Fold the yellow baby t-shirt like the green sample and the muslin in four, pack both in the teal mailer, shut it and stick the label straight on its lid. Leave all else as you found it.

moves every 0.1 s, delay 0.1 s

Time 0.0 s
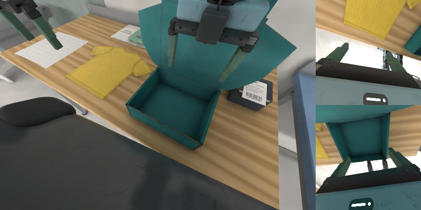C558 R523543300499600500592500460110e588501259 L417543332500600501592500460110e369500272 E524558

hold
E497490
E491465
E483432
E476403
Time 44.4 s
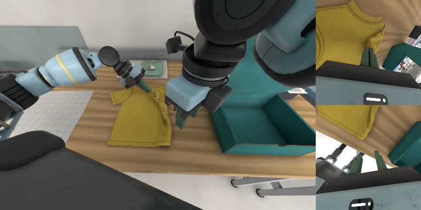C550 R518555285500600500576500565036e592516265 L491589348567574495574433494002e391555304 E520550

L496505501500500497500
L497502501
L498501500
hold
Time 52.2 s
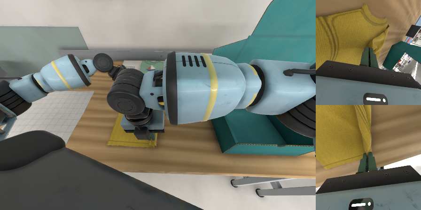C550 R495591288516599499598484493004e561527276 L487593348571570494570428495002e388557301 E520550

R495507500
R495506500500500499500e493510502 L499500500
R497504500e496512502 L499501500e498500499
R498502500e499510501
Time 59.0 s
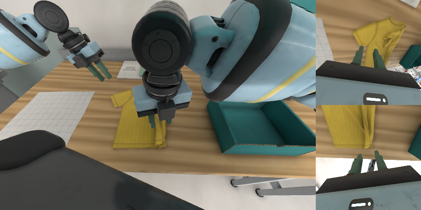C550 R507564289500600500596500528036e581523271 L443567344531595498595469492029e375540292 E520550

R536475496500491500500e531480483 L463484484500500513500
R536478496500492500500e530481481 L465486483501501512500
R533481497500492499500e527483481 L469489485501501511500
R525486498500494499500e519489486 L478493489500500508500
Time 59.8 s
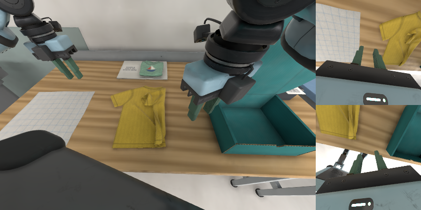C550 R526552287500600500590500543036e597514261 L425559335509600500599491492029e369537285 E520550

hold
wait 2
B500501500
B498505499
B496511498
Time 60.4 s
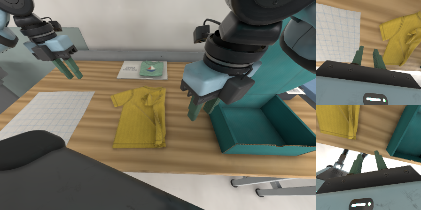C550 R526552287500600500590500543036e597514261 L425559335509600500599491492029e369537285 E520550

B494517497
B493522497
B492526496
B490529495
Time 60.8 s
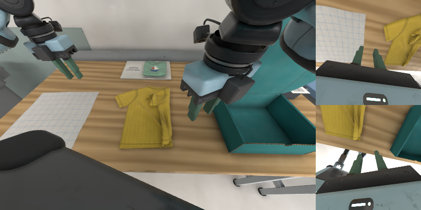C550 R526552287500600500590500543036e597514261 L425559335509600500599491492029e369537285 E520550

B489533495
B488535495
B488536495
B488536494
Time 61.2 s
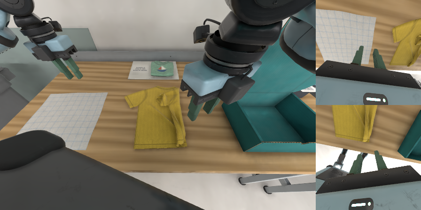C550 R526552287500600500590500543036e597514261 L425560335509600500599491492029e370537285 E520550

B488535494
B489533495
B490531495
B491528496
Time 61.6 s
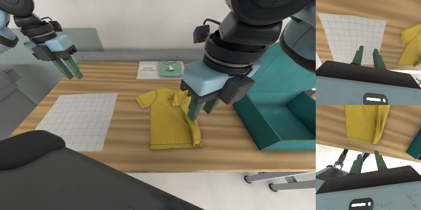C550 R526552287500600500590500543036e597514261 L425559335509600500599491492029e370537285 E520550

B492523496
B494518497
B496513498
B498508499
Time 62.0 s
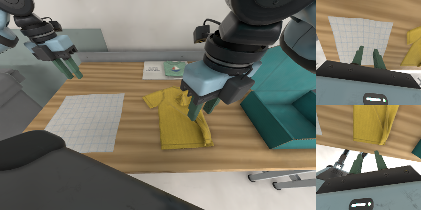C550 R526552287500600500590500543036e598514261 L425559335509600500599491492029e370537285 E520550

hold
hold
hold
hold
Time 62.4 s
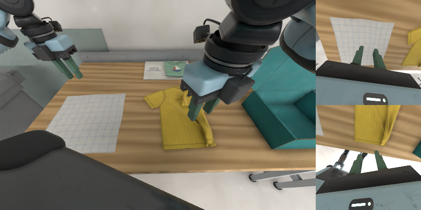C550 R526552287500600500590500543036e597514261 L425559335509600500599491492029e369537285 E520550

hold
hold
hold
R499501500500501500500 L505500501
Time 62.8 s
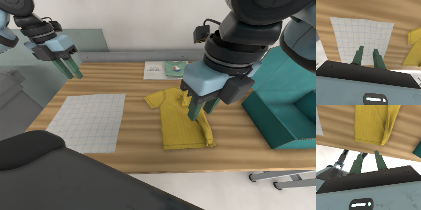C550 R526552287500600500590500543036e597514261 L425559335509600500599491492029e369537285 E520550

R497503500500502500500 L510500501
R494507500500503499500 L519501503500499500500
R491510500500504499497 L528502504
R488513500500507499500 L538504506500498500500
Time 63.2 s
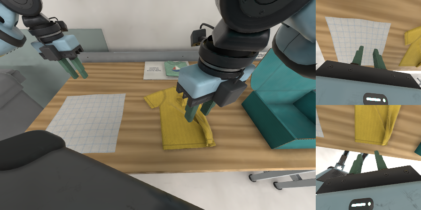C550 R524554287501600500592499540036e596514262 L431560336509600500599491493029e372537288 E520550

R486516499501508499500 L544505507500497501500
R486518499501509499500 L547508507500497501500
R486520499501509499500 L546510507500498500500
R487522499500509499500 L543513506500498500500e529500522
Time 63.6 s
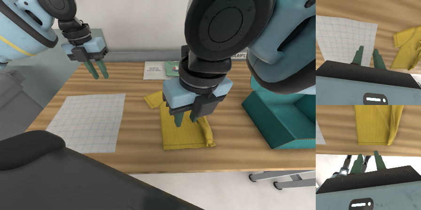C550 R518562287503600501596497526033e590516266 L452563339508600500600492497029e386538302 E520550

R488522500500510498500 L541515506500497500500
R489522500501510498497 L537516506500497500500
R489523499501509499500 L534518506500497500500
R491524499500508499500e491506505 L531519506500497500500
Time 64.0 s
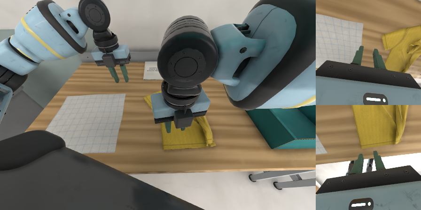C550 R513572286506600501599494512030e585520269 L469570342507600500600493501029e398540310 E520550

R493524500500507499500 L528521505500498500500
R493524500 L524522504500498500500
R493526499500501500500 L521522504500498500500
R494526499 L517527504e512508504
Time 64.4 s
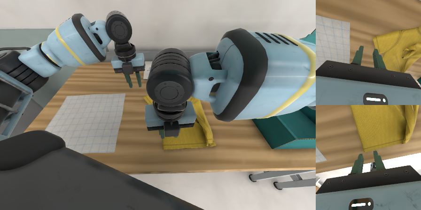C550 R509583286507600500600493506030e581524271 L480579344507600500600493505029e407544314 E520550

R495525500 L514531503
R496521500 L510529502501499500500
R498517499 L507525501
R499511500 L504518501
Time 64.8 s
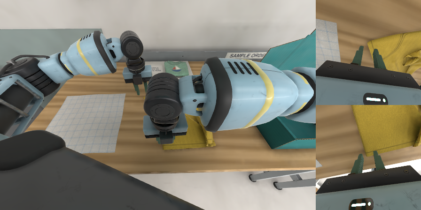C550 R508593286507600500600493506030e580529273 L485592345507600500600493506029e410549315 E520550

R500507500 L502511501
R500503500
L500501500
hold
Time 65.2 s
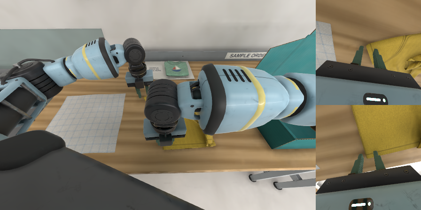C550 R508595286507600500600493506030e580530273 L485595346507600501600493506029e410550315 E520550

hold
R500502500 L501502500
R500505499 L502504501
R500508499 L502507501
R500509499 L501508500
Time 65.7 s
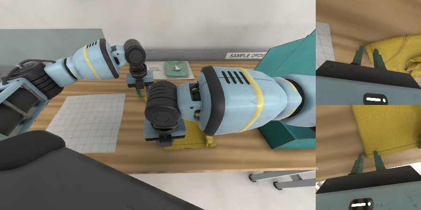C550 R508596286507600500600493506030e580531273 L486596346507600500600493506029e411551315 E520550

R500509500 L500507500
R500507500 L500505500
hold
hold
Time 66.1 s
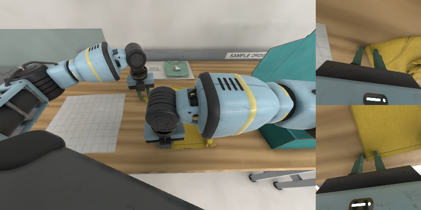C550 R508599286507600500600493506030e580533273 L486598346507600501600493506029e411552315 E520550

hold
R500501500 L500502500
R500502500 L500503500
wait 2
R501502500500500500494 L501503500499500500495
R501502500500500500490 L502503500499500500491
R502502500 L503503500
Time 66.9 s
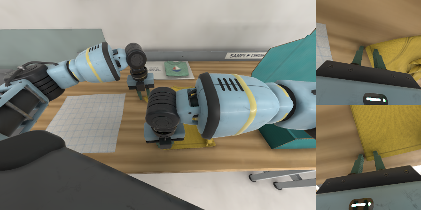C550 R508599286507600500600493506022e580533273 L486598346506600500600494506021e412552315 E520550

R503502501500500500495 L503502500500500499495
R503502501 L504502500
R502502500500500500496 L502502500500500500496
R503502500 L502502500
